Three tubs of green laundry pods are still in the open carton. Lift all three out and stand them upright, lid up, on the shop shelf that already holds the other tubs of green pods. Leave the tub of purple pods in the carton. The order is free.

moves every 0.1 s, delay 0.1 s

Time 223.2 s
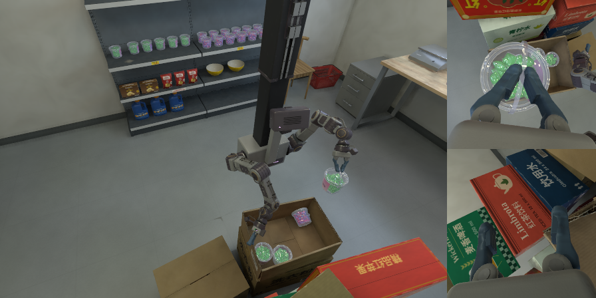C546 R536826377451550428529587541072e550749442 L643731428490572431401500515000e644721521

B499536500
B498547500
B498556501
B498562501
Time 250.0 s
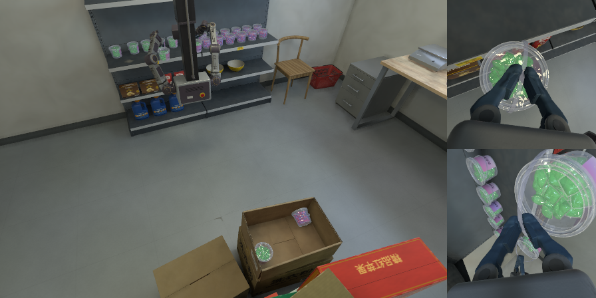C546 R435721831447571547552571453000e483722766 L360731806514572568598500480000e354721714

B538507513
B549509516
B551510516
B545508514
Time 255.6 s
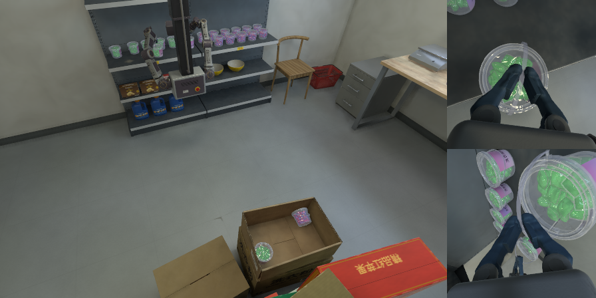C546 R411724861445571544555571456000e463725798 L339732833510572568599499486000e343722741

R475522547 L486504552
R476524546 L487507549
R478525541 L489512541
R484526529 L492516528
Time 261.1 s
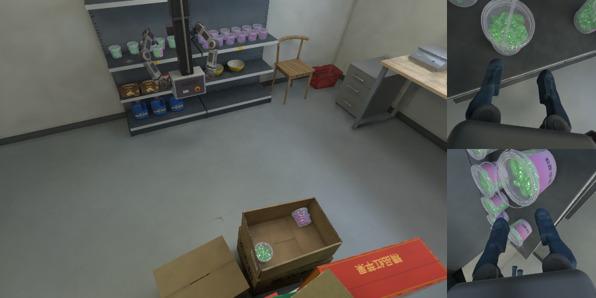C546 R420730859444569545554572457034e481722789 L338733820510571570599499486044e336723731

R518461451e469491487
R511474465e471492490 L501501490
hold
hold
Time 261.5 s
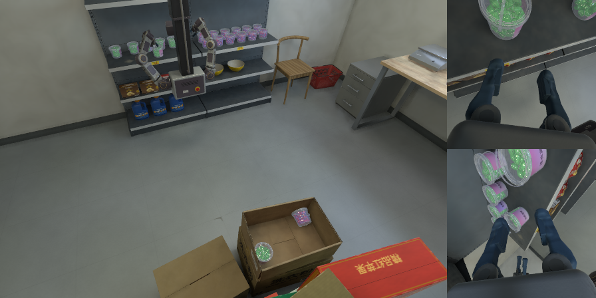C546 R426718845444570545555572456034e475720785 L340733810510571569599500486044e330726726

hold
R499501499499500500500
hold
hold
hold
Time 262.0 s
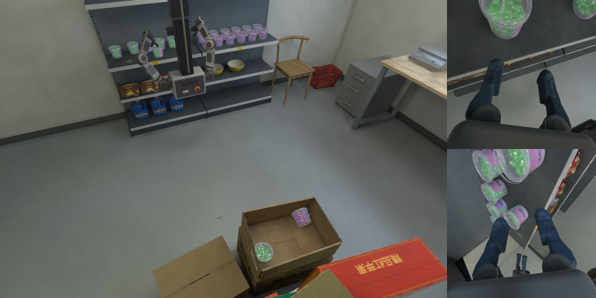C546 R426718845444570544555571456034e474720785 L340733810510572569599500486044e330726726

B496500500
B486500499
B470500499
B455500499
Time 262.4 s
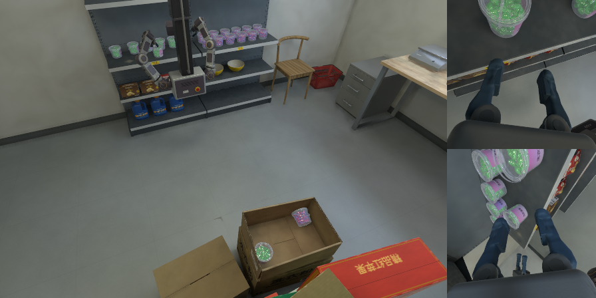C546 R427718842444570544555571456034e474720783 L341732808510572569599500486044e331726724

B446500498
R501500497 B445500498
B452500498
B464500499
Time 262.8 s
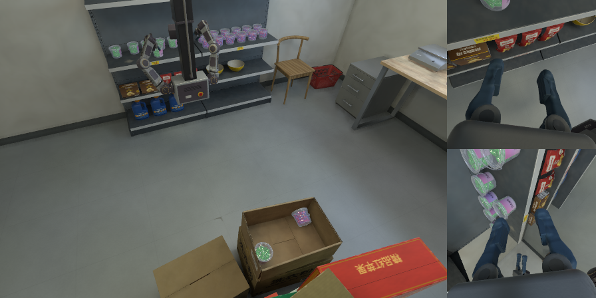C546 R436718821445571544554571455034e482720764 L350733787510572569599500485044e339726706

B480500499
B494499499
B501497496
B502494493
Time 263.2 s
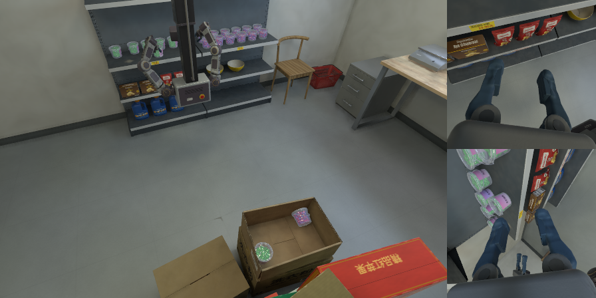C546 R439718814445570545554571455034e486720754 L353733781511572569599500485044e342726696

B500490488
B499487484
B499484480
B499481477
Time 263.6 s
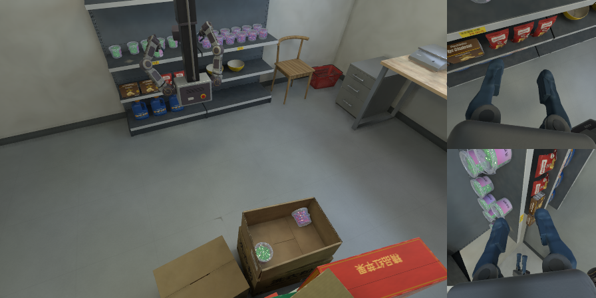C546 R447718815446570547553571453034e491720754 L360733785513572568598500481044e345726701

B498478473
B497474469
B497471466
B498469462
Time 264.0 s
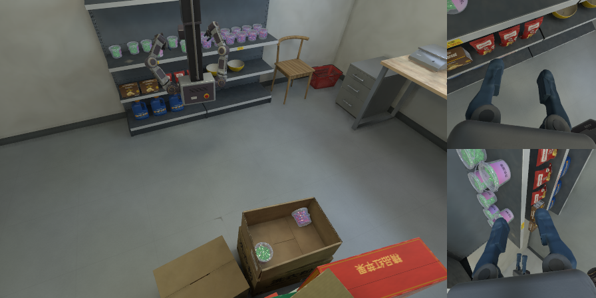C546 R465718816450570551548571449034e503720752 L375733794519572567596500473044e354726710

B498466458
B497463455
B496460452
B496457448
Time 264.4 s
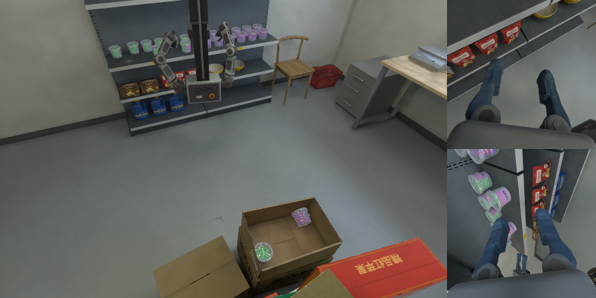C546 R492718816457570557542571444034e521720747 L401733804527572564592500462044e368726723

B496455444
B495452441
B495450439
B495447436
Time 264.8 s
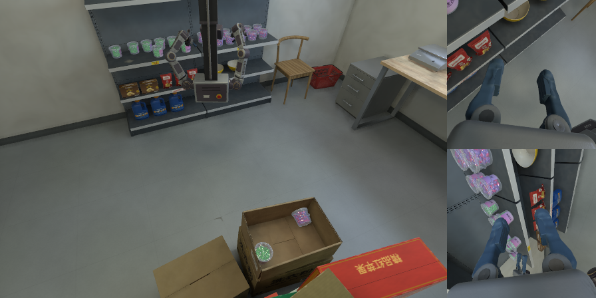C546 R528718809467570563532571438034e545720737 L436733812537572559585500447044e390726737

B494445433
B493443430
B493441428
B493439425
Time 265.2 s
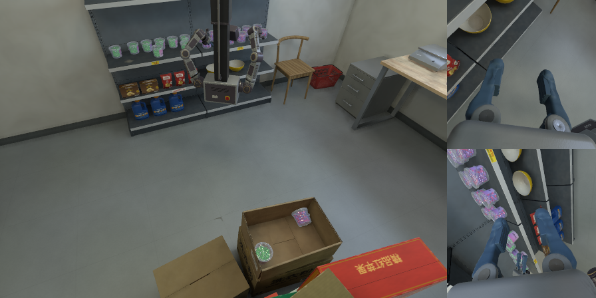C546 R569718793480570568519571432034e571720720 L479733815548572551573500432044e419726749

B493438423
B493436421
B492434419
B492432417
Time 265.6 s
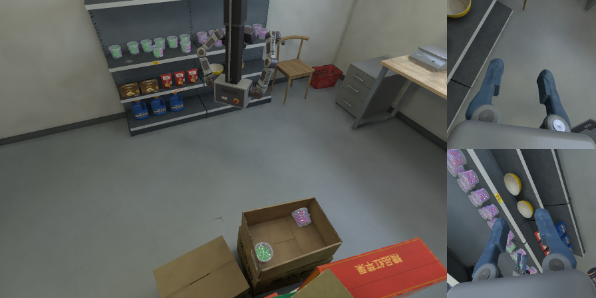C546 R611718766495570571504571430034e596720695 L528733807558572539556500417044e454726757

B492431415
B492430414
B491429413
B491428411
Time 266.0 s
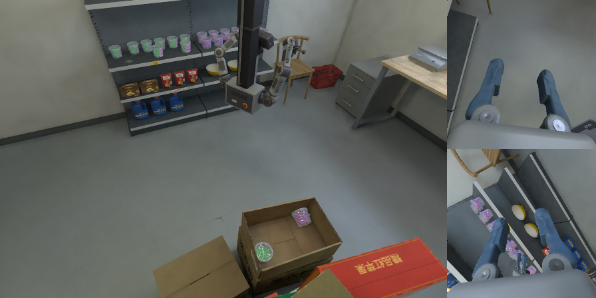C546 R649718727513570570487571431034e616720661 L578733787565572523534500406044e494726756

B490427410
B490426409
B491425409
B491425408
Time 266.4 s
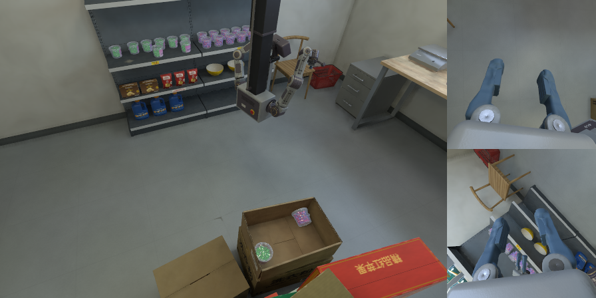C546 R679718669532570563467571438034e630720610 L629733746569572503505500400044e544726739

B490425408
B490425408
B490425408
B491425407
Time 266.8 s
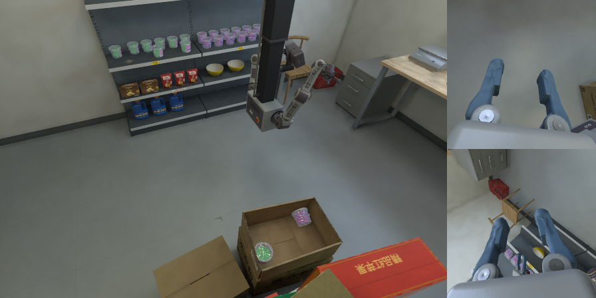C546 R691718610548570553452571449034e628720567 L664733699568572485479500402044e580726714

B491425407
B491425408
B490426409
B490426410
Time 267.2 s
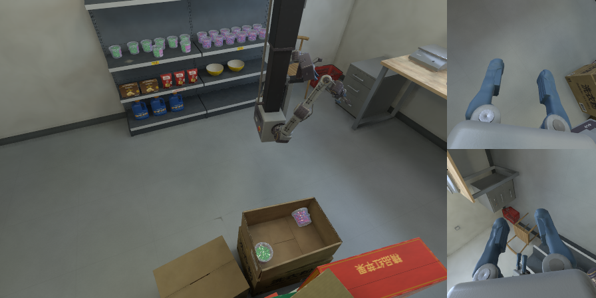C546 R689718559559570540441571461034e620720536 L683733651562572470456500410044e602726690

B491427411
B491428412
B491430413
B492431415
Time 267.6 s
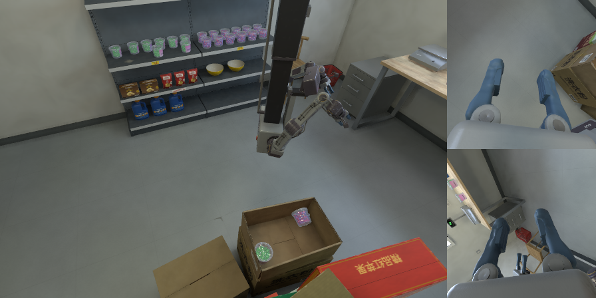C546 R673718504567570524433571478034e600720499 L690733594553572455435500424044e622726653

B492432417
B492433418
B492435420
B493437422
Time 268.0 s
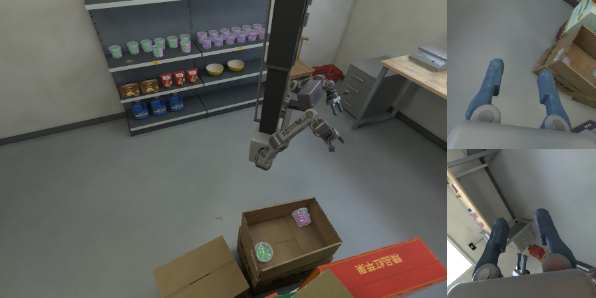C546 R645718458571570507430571494034e573720471 L684733542540572443419500442044e631726614

B493438424
B494440427
B494442429
B494444432
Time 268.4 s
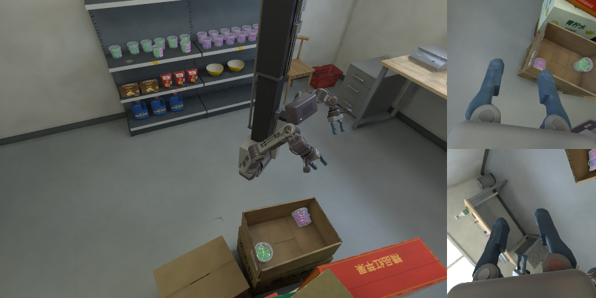C546 R611718423571570491430571509034e543720451 L667733497527572436408500461044e632726578

B494446434
B495449437
B495452440
B496454444
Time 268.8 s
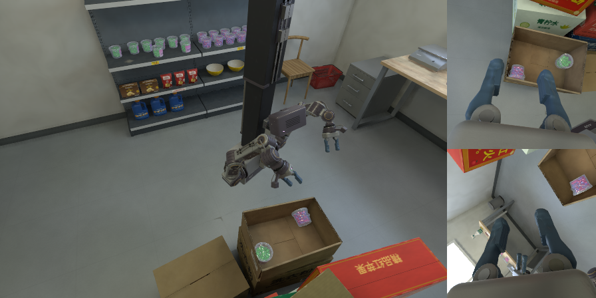C546 R577718399568570478433571522034e515720439 L645733461515572432402500479044e626726547

B496456447
B496459450
B497462453
B497465457
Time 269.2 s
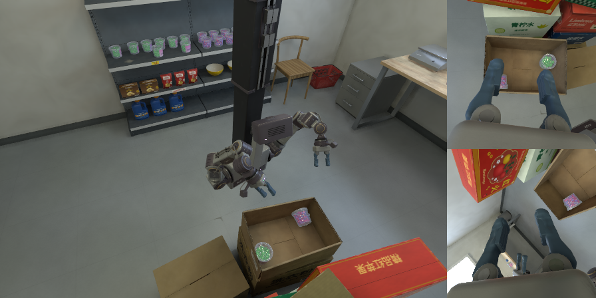C546 R546718385564570468437571532034e490720434 L623733436504572431400500494044e616726524

B498467460
B498470464
B498473467
B498477471
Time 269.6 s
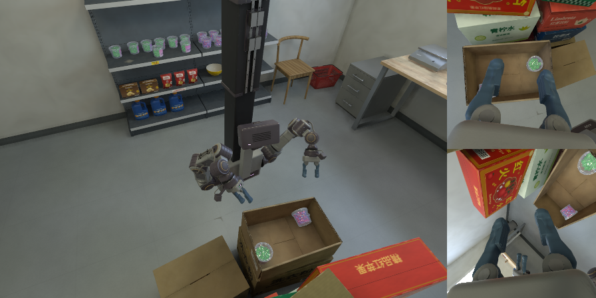C546 R519718377559570461442571540034e467720433 L602733418496572431400500506044e605726504

B498480475
B499483479
B499486483
B500489487
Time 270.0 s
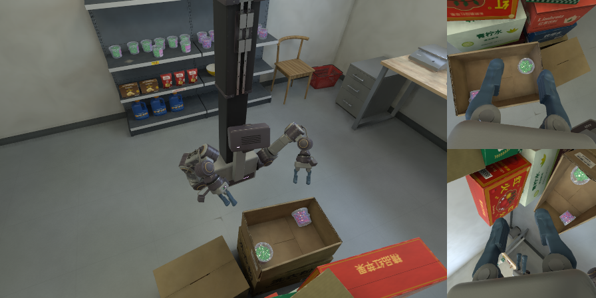C546 R507718375557570457444571543034e459720433 L592733411492572431401500512044e600726497

B500492491
B500495495
hold
hold
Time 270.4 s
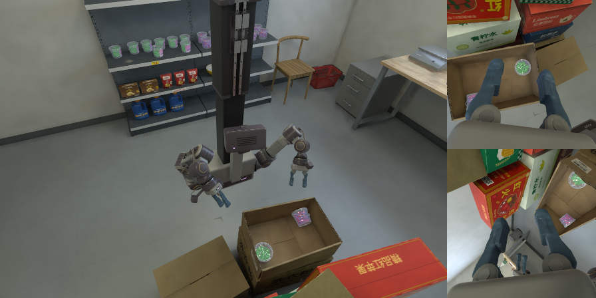C546 R501718374556570456445571544034e454720434 L587733408490572431401500514044e597726493

hold
hold
hold
L497516494500508500503
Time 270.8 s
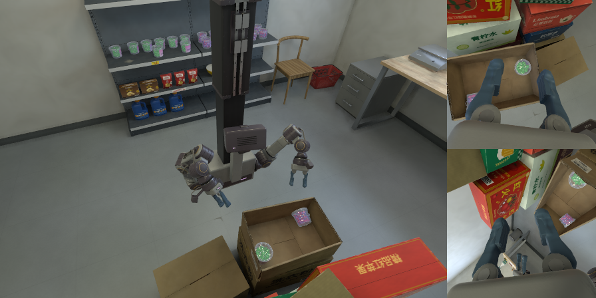C546 R502718374556570456445571544034e454720434 L588733408490572431401500514044e597726493

L495532489500515500500
L494546484501521500500
L492551483500524500500e536530486
L492553482501525500500e533531483
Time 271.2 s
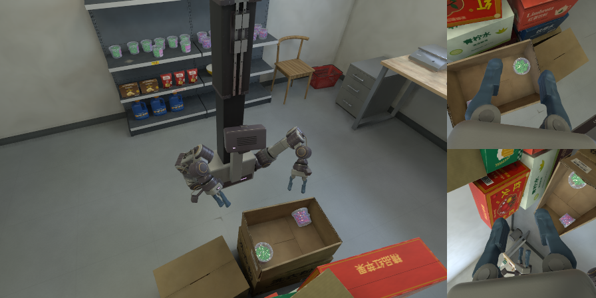C546 R502718374556570456445571544034e454720434 L586742405481572434404500528047e603729492

L492553482500526500500
L492553482500526500500
L492554482500526500500
L492554483500526501500
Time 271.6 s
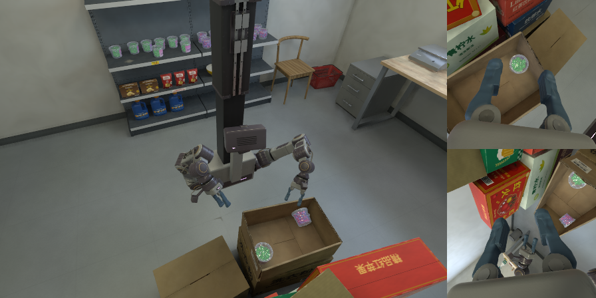C546 R502718374556570456445571544034e454720434 L584758399464573442415500553047e612738487

L492554483500526501500
L493554483500526500500
L493554483500526500500
L493554483500526500500
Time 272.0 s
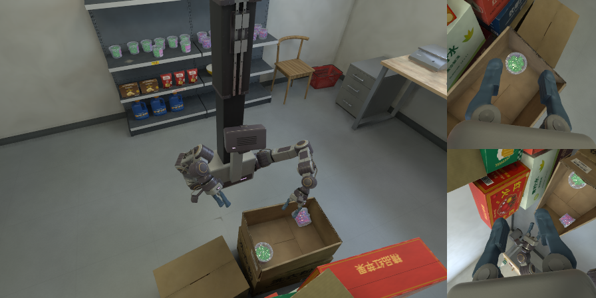C546 R502718374556570456445571544034e454720434 L581774394450573454432500574047e615744480

L493554483500526500500
L493555483500526500500
L494557483500525499500
L494561484500524499500
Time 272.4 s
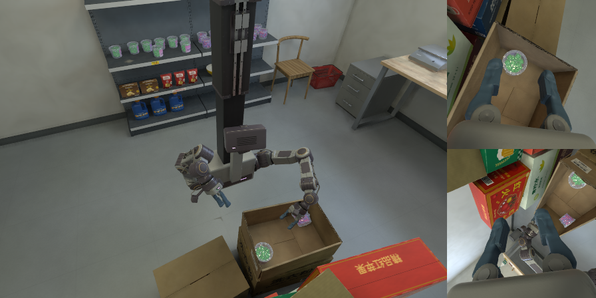C546 R502718374556570456445571544034e454720434 L579791389439573470455500589047e614749470

L495565486500523498500
L496568489501519497500
L497569492501516496500
L498570496501512496500
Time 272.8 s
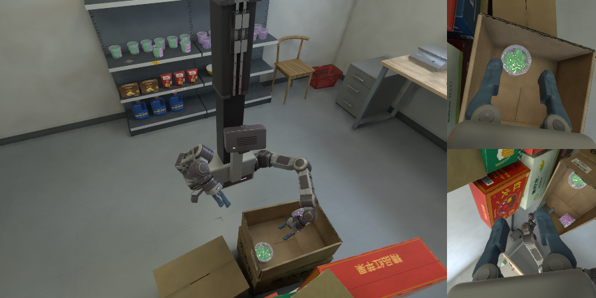C546 R502718374556570456445571544034e454720434 L578810384435575485477499597047e610755457

L499570498500509495500
L500570500500506495500
L501569501500505494500
L501569501500505494500
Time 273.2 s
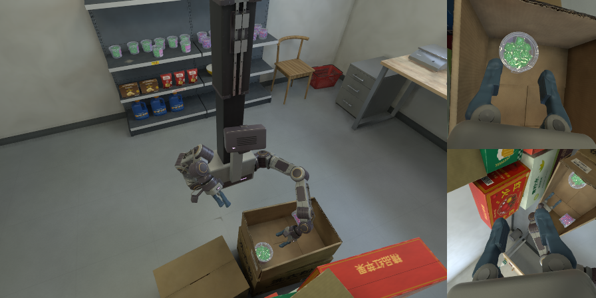C546 R502718374556570456445571544034e454720434 L577832383437578493488500599047e606764448

L500569501500505494500
L500569500500505494500
L500566501500505494500
L500549501
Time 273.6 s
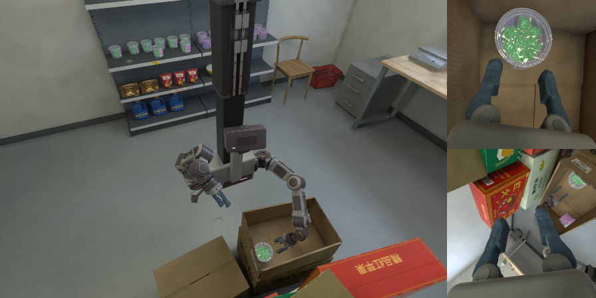C546 R502718374556570456445571544034e454720434 L578853384442581496493500600047e603775443

hold
hold
hold
hold
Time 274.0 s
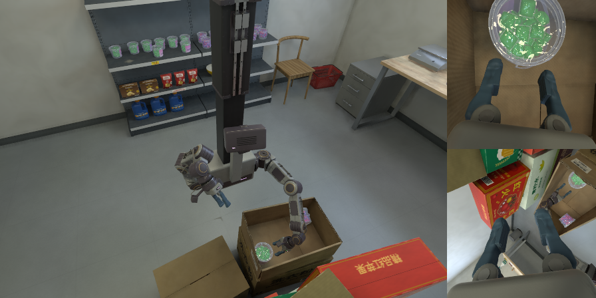C546 R502718374556570456445571544034e454720434 L578862384444583498496500600047e599782440

hold
L502518500500500500497
L503536500
L502552500
L498555500
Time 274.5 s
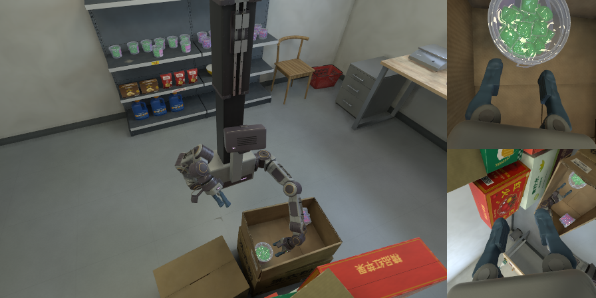C546 R502718374556570456445571544034e454720434 L578866384444583498496500600046e598786439

L492548500
L487537500
L485523499
L485511499
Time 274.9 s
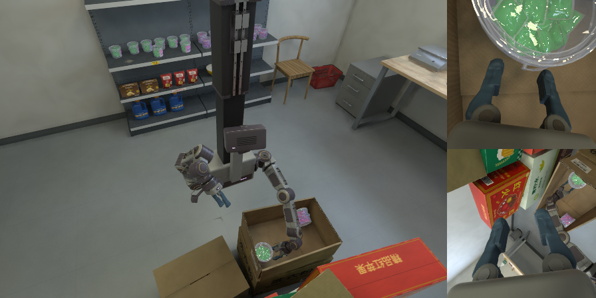C546 R502718374556570456445571544034e454720434 L576882384444583498496500600044e590803438

L489501498
L495494499
L501487500
L504480500
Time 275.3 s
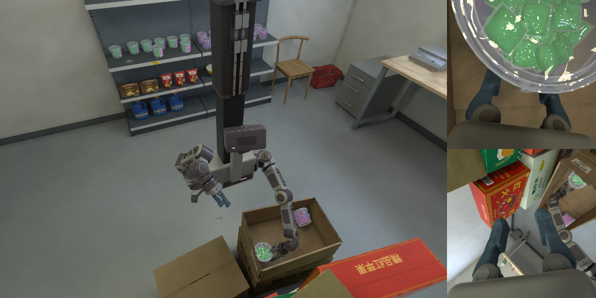C546 R502718374556570456445571544034e454720434 L573883383444583498495500600044e591801438

L507476500
L509472500
L508471500
L506471501
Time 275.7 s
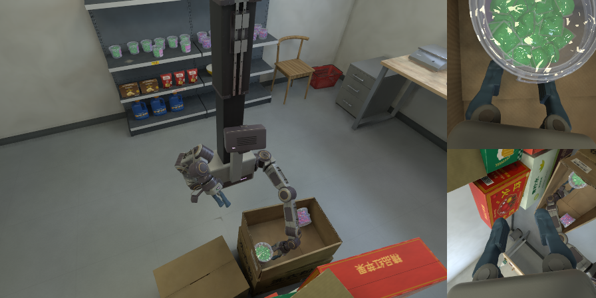C546 R502718374556570456445571544034e454720434 L575877383444583497495500600044e594795438

L500472501e510478503
L496474500
L494481500
hold
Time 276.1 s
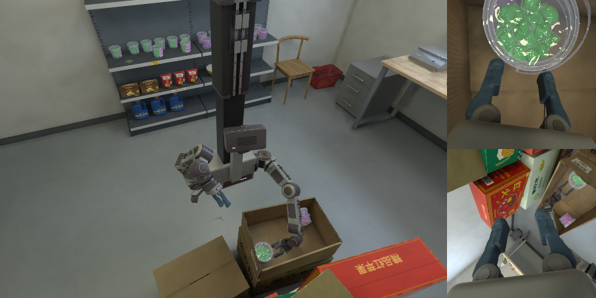C546 R502718374556570456445571544034e454720434 L576868384444583497495500600044e598787439

hold
hold
L500499500
hold
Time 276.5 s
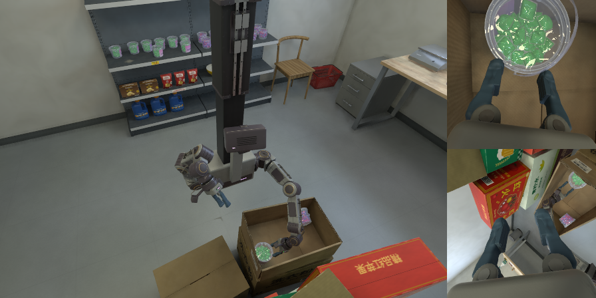C546 R502718374556570456445571544034e454720434 L575865384444583497496500600044e598785439

hold
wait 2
L492494500
L484488499500500500460
L473484498500502500460
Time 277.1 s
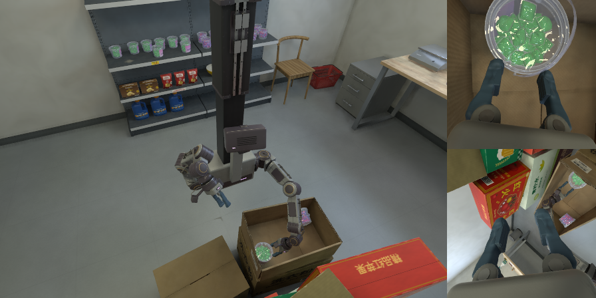C546 R502718374556570456445571544034e454720434 L574865384444583497496500600044e598785439

L466485498500503500460
L464489498500504500460
L467494499500504500465
L477497500
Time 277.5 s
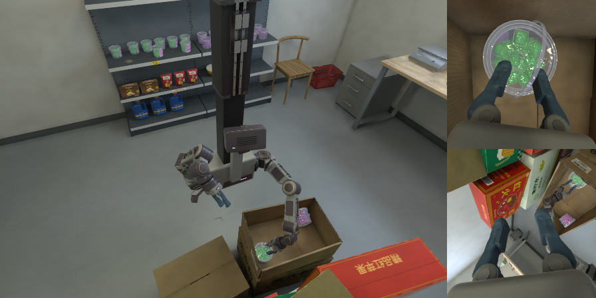C546 R502718374556570456445571544034e454720434 L564860383444583499498500600022e597781438

hold
L495499500
L498499500500501500500
hold
